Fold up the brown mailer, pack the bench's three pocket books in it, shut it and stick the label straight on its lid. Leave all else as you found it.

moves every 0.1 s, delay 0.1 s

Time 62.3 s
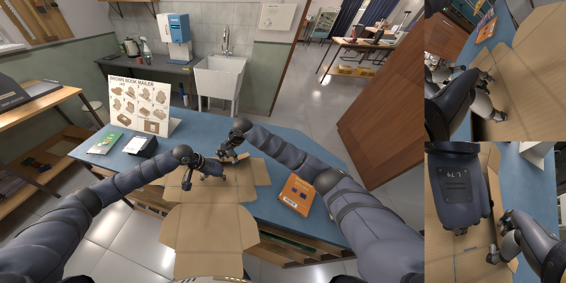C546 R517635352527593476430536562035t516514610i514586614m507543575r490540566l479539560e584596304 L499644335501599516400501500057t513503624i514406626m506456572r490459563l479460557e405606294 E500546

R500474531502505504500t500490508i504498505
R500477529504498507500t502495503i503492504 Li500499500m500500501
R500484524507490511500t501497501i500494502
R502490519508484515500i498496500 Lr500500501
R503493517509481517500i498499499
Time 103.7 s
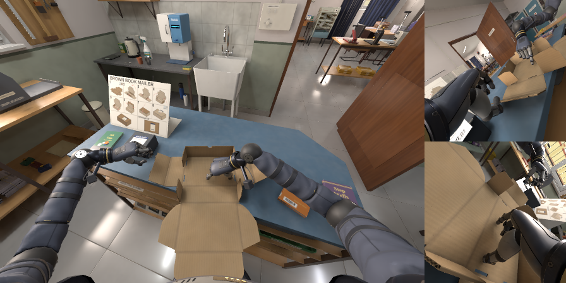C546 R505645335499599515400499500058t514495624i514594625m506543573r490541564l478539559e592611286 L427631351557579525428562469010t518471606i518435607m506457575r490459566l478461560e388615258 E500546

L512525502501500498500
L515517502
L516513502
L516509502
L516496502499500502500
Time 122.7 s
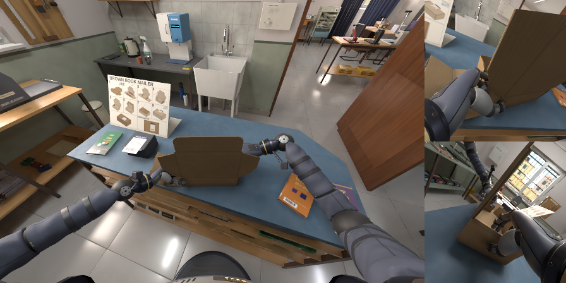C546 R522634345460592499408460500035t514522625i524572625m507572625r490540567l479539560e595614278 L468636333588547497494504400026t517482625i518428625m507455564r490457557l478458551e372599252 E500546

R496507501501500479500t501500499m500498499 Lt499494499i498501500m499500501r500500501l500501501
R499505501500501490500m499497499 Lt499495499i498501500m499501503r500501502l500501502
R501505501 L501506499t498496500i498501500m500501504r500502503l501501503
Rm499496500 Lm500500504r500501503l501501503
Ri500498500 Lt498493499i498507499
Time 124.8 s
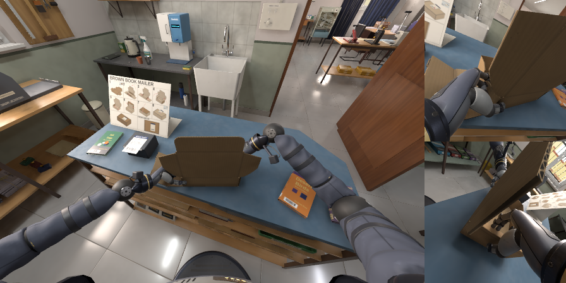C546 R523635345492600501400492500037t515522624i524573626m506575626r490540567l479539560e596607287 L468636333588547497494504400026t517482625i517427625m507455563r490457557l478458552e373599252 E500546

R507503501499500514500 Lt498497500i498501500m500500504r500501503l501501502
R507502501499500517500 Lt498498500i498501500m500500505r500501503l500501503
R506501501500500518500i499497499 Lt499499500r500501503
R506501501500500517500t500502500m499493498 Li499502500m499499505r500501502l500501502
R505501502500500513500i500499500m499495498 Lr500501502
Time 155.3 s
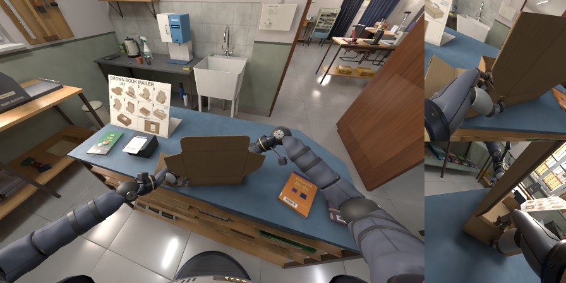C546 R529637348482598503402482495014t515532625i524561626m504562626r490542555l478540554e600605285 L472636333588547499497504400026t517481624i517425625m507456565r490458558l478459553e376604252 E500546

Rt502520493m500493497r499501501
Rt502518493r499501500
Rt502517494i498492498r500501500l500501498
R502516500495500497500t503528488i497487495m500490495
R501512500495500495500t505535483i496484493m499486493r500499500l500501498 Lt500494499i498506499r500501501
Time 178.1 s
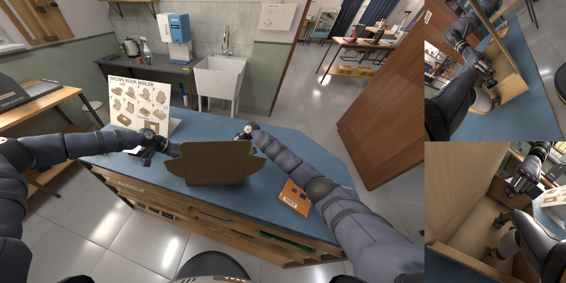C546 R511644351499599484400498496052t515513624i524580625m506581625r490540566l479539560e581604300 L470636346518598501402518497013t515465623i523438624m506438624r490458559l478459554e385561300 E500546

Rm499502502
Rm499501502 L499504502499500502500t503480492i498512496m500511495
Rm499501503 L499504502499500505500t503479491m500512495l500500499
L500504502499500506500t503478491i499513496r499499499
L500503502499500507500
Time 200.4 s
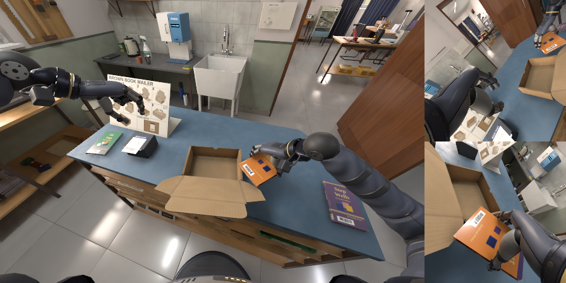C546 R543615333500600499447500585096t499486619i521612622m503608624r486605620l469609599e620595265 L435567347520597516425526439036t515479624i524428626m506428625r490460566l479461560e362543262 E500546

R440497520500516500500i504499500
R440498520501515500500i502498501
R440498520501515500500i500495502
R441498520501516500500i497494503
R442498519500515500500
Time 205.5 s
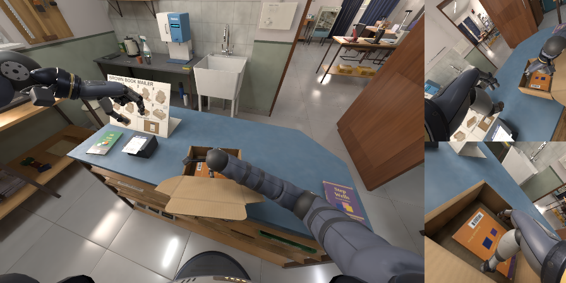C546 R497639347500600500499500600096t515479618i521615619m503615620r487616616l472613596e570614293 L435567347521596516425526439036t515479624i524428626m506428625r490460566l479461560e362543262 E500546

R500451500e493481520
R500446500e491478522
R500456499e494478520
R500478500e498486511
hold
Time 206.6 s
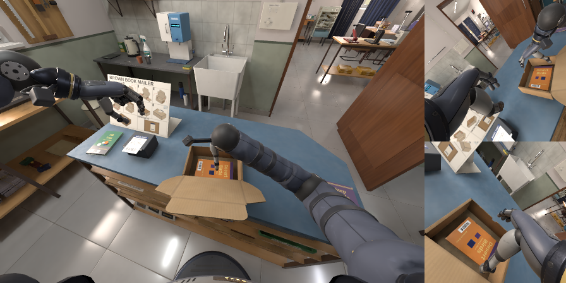C546 R504615345500600500492500600096t515478618i521616618m504617619r487618615l472613596e572603302 L435567347521596516425526439036t515479624i524428626m506428625r490460566l479461560e363543262 E500546

R558503482500484500500t499497497m500502498
R556503482500484500500t498499499e567487460
R554503483499483500500
R554503483499483500500
R555504482500484500500
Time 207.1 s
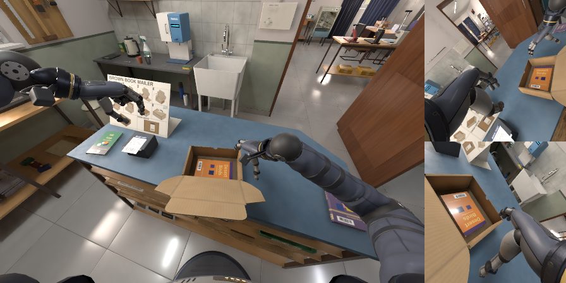C546 R534617335501600500461500592096t515474615i521620615m504620616r487621613l473614595e607599282 L435567347521596516425526439036t515479624i524428626m506428625r490460566l479461560e362543262 E500546

R556504482500484501500
R556504483499484501500
R555503483499484500500
R554503483500483500500
R553503483500484500500
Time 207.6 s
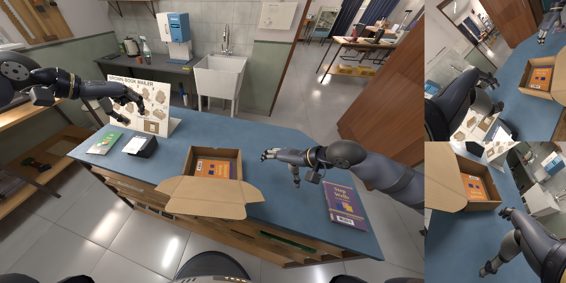C546 R563619325500600500435500576096t515473615i521620615m504620616r487621613l473614595e632574252 L435567347521596516425526439036t515479624i524428626m506428625r490460566l479461560e362543262 E500546

R553503484500485500500
R553503485500485500500
R553503485500484500500
R554503484500484500500
R554503483500483500500
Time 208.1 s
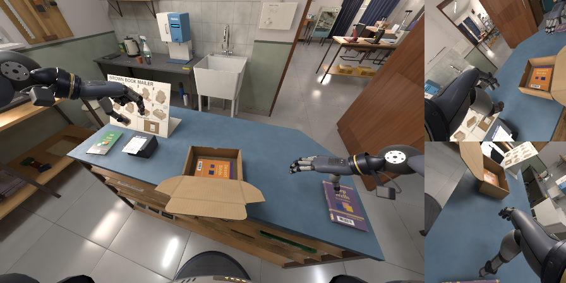C546 R592621316501600500416500554096t515473615i521620615m504620616r487621613l473614595e635542237 L435567347521596516425526439036t515479624i524428626m506428625r490460566l479461560e362543262 E500546

R554504482500483500500
R554504482499483500500
R554504482499483500500
R553504482499483500500
R535503488499488500500
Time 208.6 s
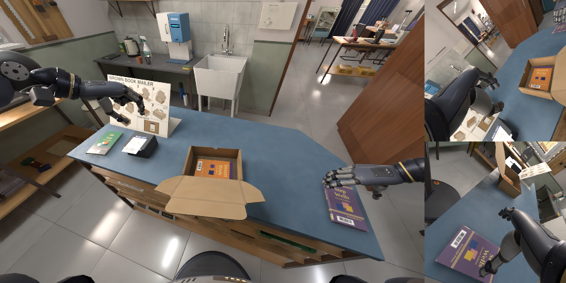C546 R622622307500600501404500527096t515473615i521620615m504620616r487621613l473614595e634540234 L435567347521596516425526439036t515479624i524428626m506428625r490460566l479461560e362543262 E500546

R513502495
R501501499499498499500
hold
R498502500
R500517500
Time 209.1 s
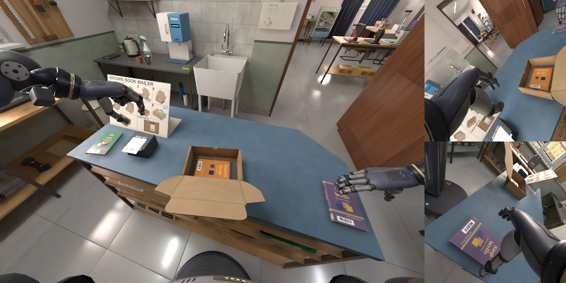C546 R628623305500600500402500519096t515473615i521620615m504620616r487621613l473614595e635543235 L435567347521596516425526439036t515479624i524428626m506428625r490460566l479461560e362543262 E500546

R501536500500499500500
R500543500
R500541500499499499500
R500535500500499499500
R499528500
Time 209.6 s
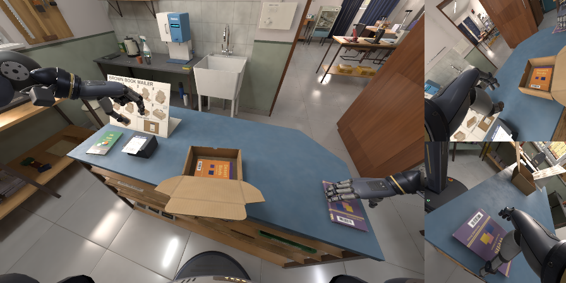C546 R628641304501600499402501517096t515473615i521620615m504620616r487621613l473614595e635551239 L435567347520597516425526439036t515479624i524428626m506428625r490460566l479461560e362543262 E500546

R499517500
R500507500
hold
hold
R500500500t495499500i501494504m500495505r499495505l496498502
Rt486505502r500488506l497496504
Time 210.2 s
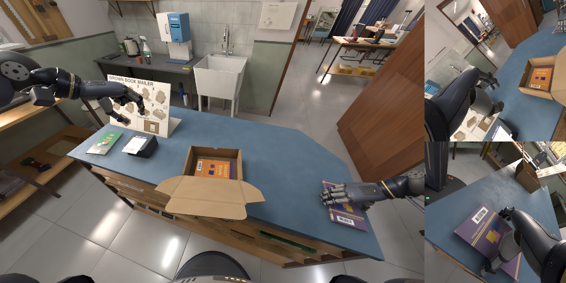C546 R628647305500600500401500517096t515473615i521620615m504621616r487621613l473614595e636556241 L435567347521596516425526439036t515479624i524428626m506428625r490460566l479461560e362543262 E500546

Rt487514506i501494504m500494505r500485506
Rt489518506i500494504m500496504r500484505
R501502500499500499500t496518505i500494504m500489505r500484503
Rt496516503i500494504m499484504r500484503
Rt495514501i500494503r501484502
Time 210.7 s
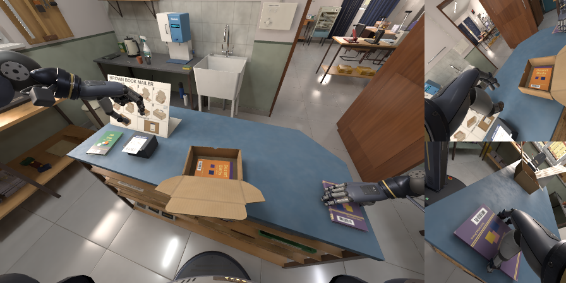C546 R628646305499600500401499517096t500484619i522613620m504619621r487605620l470610598e636556242 L435567347521596516425526439036t515479624i524428626m506428625r490460566l479461560e362543262 E500546

Rr501484502
Rt498514502i500493503m500490502
R503504499m500492502
hold
hold
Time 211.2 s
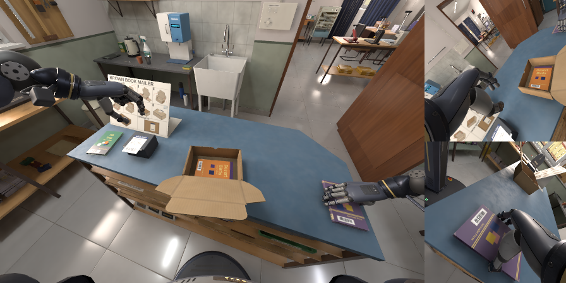C546 R628646305498600500401498517096t498485618i522613621m504614621r487604620l470610598e636557242 L435567347521596516425526439036t515479624i524428626m506428625r490460566l479461560e362543262 E500546

R501490500
R500476502
R495462508i500498501
R488456511500501499500m500494501
R479457516500505499500i500498501m500492501
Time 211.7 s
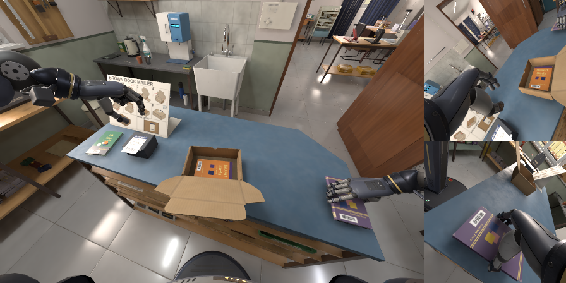C546 R627638306500600499401500517096t499485618i522612621m504608623r487604620l470610598e635552239 L435567347520597516425526439036t515479624i524428626m506428625r490460566l479461560e362543262 E500546

R471463521500509500500i500496501m500490501
R462473526500515500500m500489501
R455482529500519500500t497512501i499495502m500488501
R450488530500522501500
R448489530501523501500
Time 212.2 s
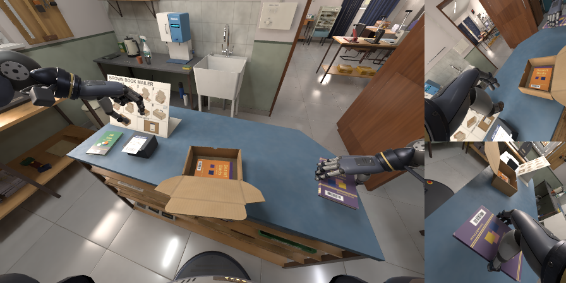C546 R610621318501600499407502537096t500486619i522612621m504607623r487604620l470610598e635549238 L435567347520597516425526439036t515479624i524428626m506428625r490460566l479461560e362543262 E500546

R447490531501523500500
R447490531501523500500
R447491531501523501500
R447491530501523501500
R446492526500522500500
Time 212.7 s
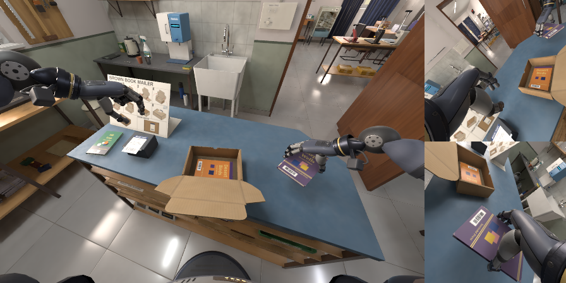C546 R582616335501600499431501572096t500486619i521612621m503607623r487604620l470610598e634564248 L435567347520597516425526439036t515479624i524428626m506428625r490460566l479461560e362543262 E500546

R444493521500520500500
R441496514501517500500
R440499508501514500500e468530547
R439501504500513500500e463526547
R439501502500512500500
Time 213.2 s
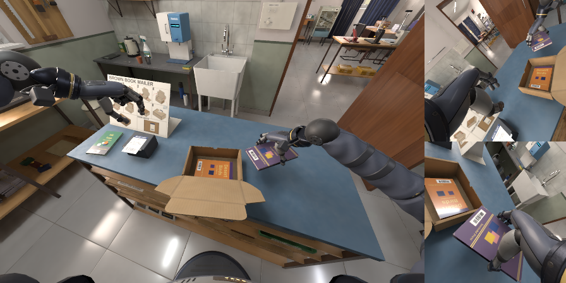C546 R552613345500600499459501591096t500486619i521612621m503607623r487604620l470610598e622584273 L435567347520597516425526439036t515479624i524428626m506428625r490460566l479461560e362543262 E500546

R439501501500512500500
R439501501500512500500
R438501502500512500500
R438501502500511500500
R439501501500511500500
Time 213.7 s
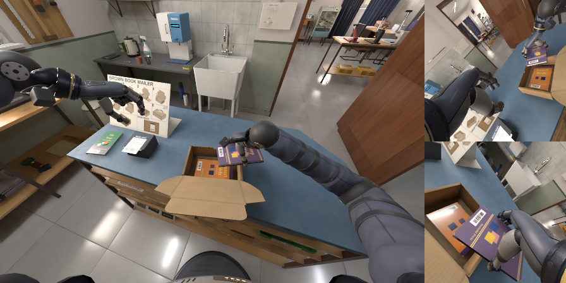C546 R519614346500600499482501598096t500486619i521612621m503607623r487604620l470610598e594596296 L435567347520597516425526439036t515479624i524428626m506428625r490460566l479461560e362543262 E500546

R444500501501511500500
R465500500501507500500
R488499499
hold
hold
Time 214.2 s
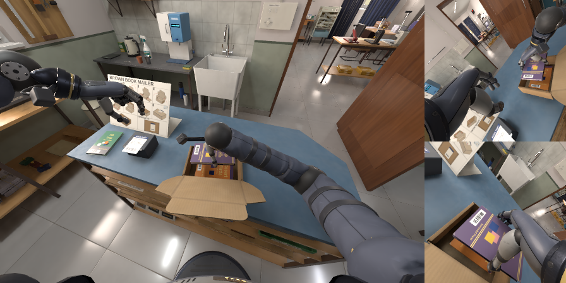C546 R497615347500600499497501600096t500486619i521612621m503607623r487604620l470610598e571598306 L435567347521596516425526439036t515479624i524428626m506428625r490460566l479461560e363543262 E500546

R501500500
hold
R500509500
R502525500500501499500e506508493
R503537500e508512490
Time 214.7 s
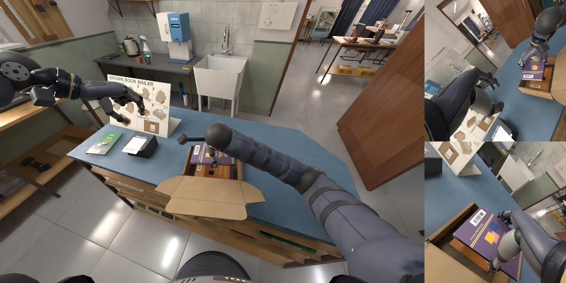C546 R497616347499600500496500600096t500486619i521612621m503607623r487604620l470610598e571599305 L435567347521596516425526439036t515479624i524428626m506428625r490460566l479461560e362543262 E500546

R502539500e507514488
R501535499e505514488
R500531499e504511490
R500526499
R500519500
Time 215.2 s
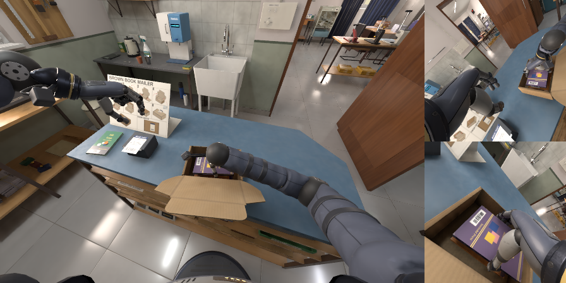C546 R497636347500600499497501600096t500486619i521612621m503607623r487604620l470610598e574606299 L435567347521596516425526439036t515479624i524428626m506428625r490460566l479461560e362543262 E500546

R500511500
R500504500
hold
hold
hold
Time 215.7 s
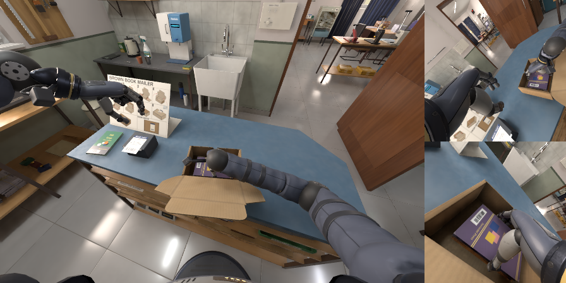C546 R497641347500600500497500600096t500486619i521613621m504607623r487604620l470610598e574608298 L435567347521596516425526439036t515479624i524428626m506428625r490460566l479461560e362543262 E500546

R500501500t498506501i500499501m500494501r501492501
Rt499500500i500499500m500500501r500500501
Rt500499499i500501499m500502499r500502500l500501499
Rt500498498i500505497m500503498r500503500l500503498
R500500499499500500500t499498498i500503497m500503497r500503500l500504497
Rt498499499m500501499
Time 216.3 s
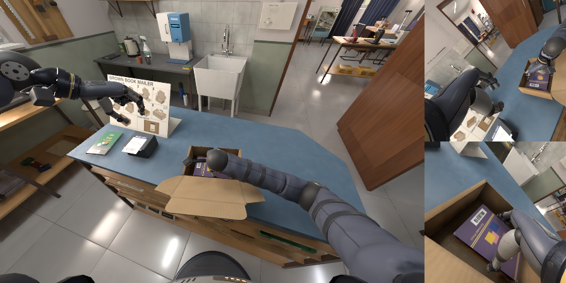C546 R497642347500600500497500600096t501483617i521614621m504609622r487606621l469611597e574608298 L435567347521596516425526439036t515479624i524428626m506428625r490460566l479461560e362543262 E500546

Ri500503497
Rt500501500i501504496
Rt501500500
Rt504499501i500504496m500501500r500502499l501501499
Rt509498501i500500499m500503500r501508495l501500500
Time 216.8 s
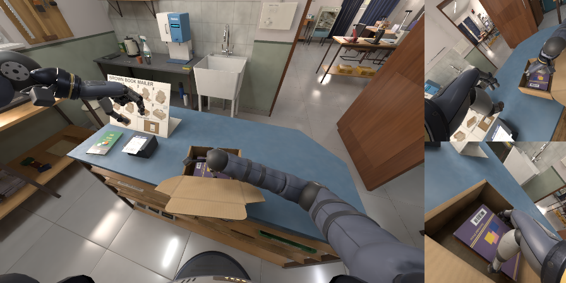C546 R497642347500600499497501600096t499483617i521617618m504610621r486609621l469614595e574608298 L435567347521596516425526439036t515479624i524428626m506428625r490460566l479461560e362543262 E500546

Rt511498501i500497502m500504500l502499501
Rt510498500r501505497
Rr500501500
Rt504499500i500499501
Rm501501499
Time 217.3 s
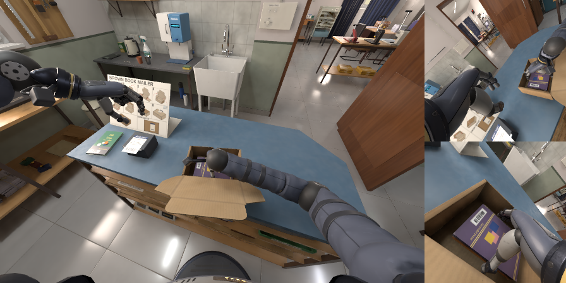C546 R497642347500600499497501600096t513479617i521616618m503614621r487616616l472613596e574608298 L435567347521596516425526439036t515479624i524428626m506428625r490460566l479461560e362543262 E500546

R500492500
R500478500i500499500
R500465500
R501457500
R507456500e502481514
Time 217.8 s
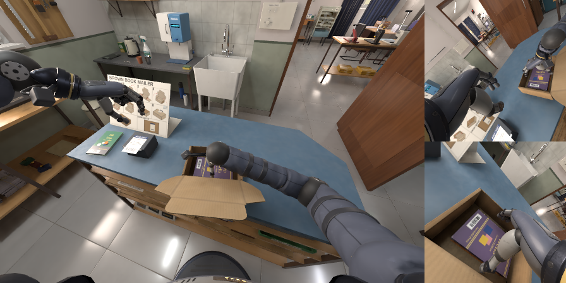C546 R497628347500600499497501600096t515479618i521614619m504615620r487616617l472613596e573604301 L435567347521596516425526439036t515479624i524428626m506428625r490460566l479461560e362543262 E500546

R516459501500499500500
R529469501500498500500
R542481500500498500500
R552489500500497500500
R557494501500497500500
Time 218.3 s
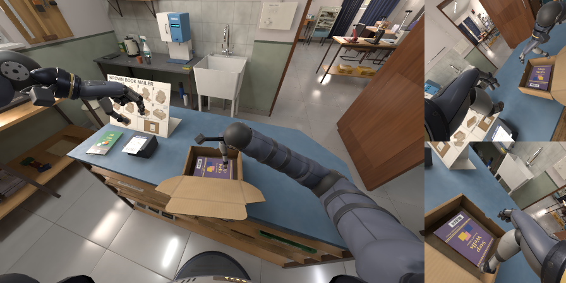C546 R512614347500600500495500600096t515479618i521614619m504615620r487616617l472613596e582598302 L435567347521596516425526439036t515479624i524428626m506428625r490460566l479461560e362543262 E500546

R559496501499497500500e553488471
R559497501499497500500e552485468
R559496501500497500500e549483464
R559496501500497500500
R559496501500497500500
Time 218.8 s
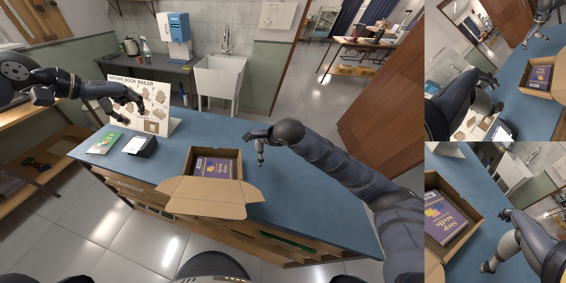C546 R543612347500600499488501599096t515479618i521614619m504615620r487616617l472613596e610591286 L435567347521596516425526439036t515479624i524428626m506428625r490460566l479461560e362543262 E500546

R559497500500497500500
R559496500500497500500
R559496501500497500500
R560496501500497500500
R559496501500497500500
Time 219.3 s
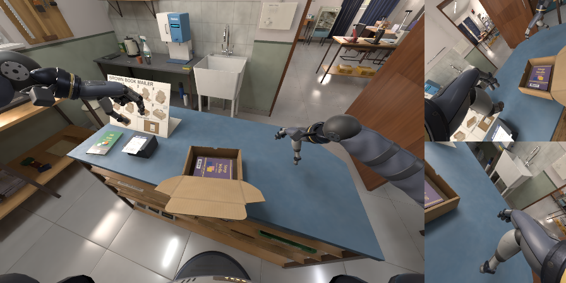C546 R575610348500600499482501598096t515479618i521614619m504615620r487616617l472613596e628578264 L435567347521596516425526439036t515479624i524428626m506428625r490460566l479461560e362543262 E500546

R559496501500497500500
R559496501500497500500
R559497501500497500500
R559497501500497500500
R559496501500497499500
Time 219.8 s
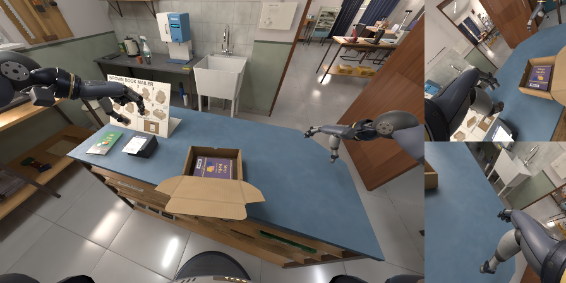C546 R607608348499600499476501597096t515479618i521614619m504615620r487616617l472613596e634564249 L435567347521596516425526439036t515479624i524428626m506428625r490460566l479461560e362543262 E500546

R559496501500497499500
R546497500
R522499500500499500500
hold
hold
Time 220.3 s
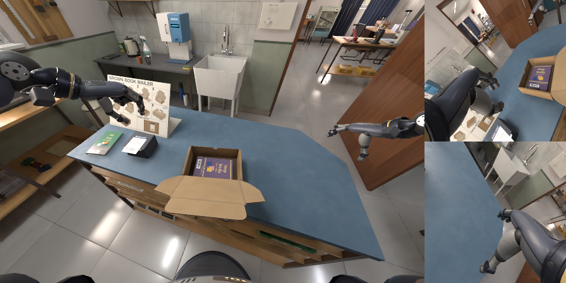C546 R629607348499600499473501596096t515479618i521614619m504615620r487616617l472613596e635561247 L435567347520597516425526439036t515479624i524428626m506428625r490460566l479461560e362543262 E500546

hold
hold
hold
R501500500
hold
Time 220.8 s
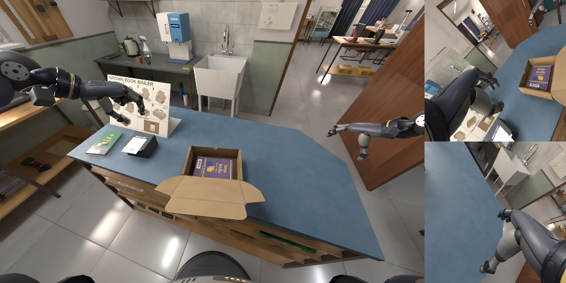C546 R629607348500600499473501596096t515479618i521614619m504615620r487616617l472613596e635561247 L435567347520596516425526439036t515479624i524428626m506428625r490460566l479461560e362543262 E500546

hold
hold
B500500502
B500500507
B499500515
B498500524
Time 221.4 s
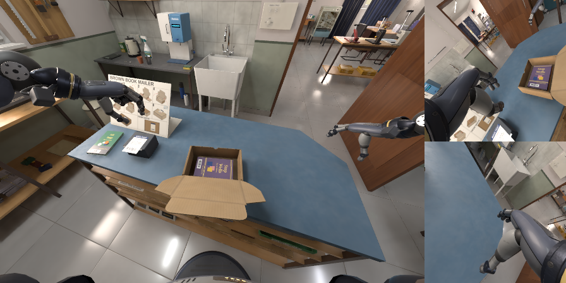C546 R629607348500600499473501596096t515479618i521614619m504615620r487616617l472613596e635561247 L435567347520597516425526439036t515479624i524428626m506428625r490460566l479461560e362543262 E500546

R498499500 L498500499 B498500532
B498500539
B497500545
R500500501 B496500552
L499499499500499500500 B496500558
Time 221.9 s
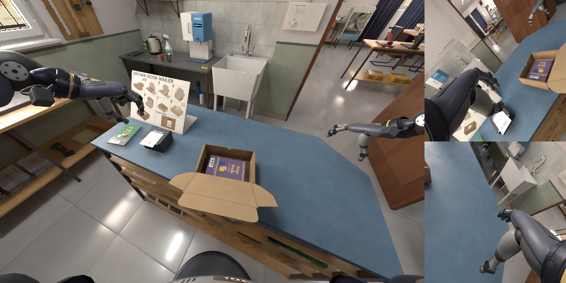C546 R629606348500600499473501596096t515479618i521614619m504615620r487616617l472613596e635561247 L434567347520597516425526439036t515479624i524428626m506428625r490460566l479461560e362543261 E500546

B496500564
R499499500 B495500569
B495500574
R499500500500499500500 B495500577
B495500580
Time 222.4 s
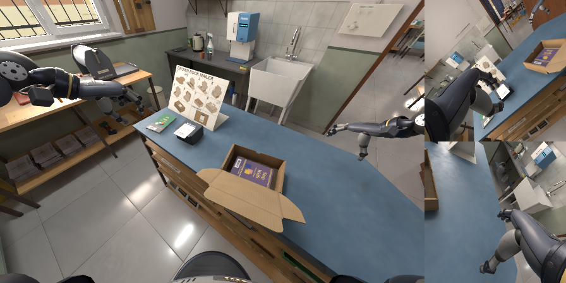C546 R629606349500600499473501596096t515479618i521614619m504615620r487616617l472613596e635562247 L434567347520597516426526438036t515479624i524428626m506428625r490460566l479461560e362543261 E500546

B494500582
B494500583
B494500584
L500500499 B495500584
B495500584
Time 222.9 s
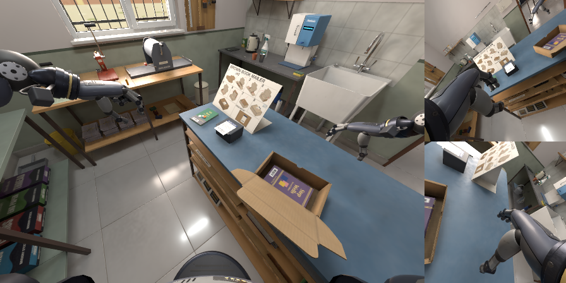C546 R629606349500600499472501596096t515479618i521614619m504615620r487616617l472613596e635562248 L434567347520597516426526438036t515479624i524428626m506428625r490460566l479461560e362543261 E500546

B495499582
B494500579
B494500575
B495500571
B496500567
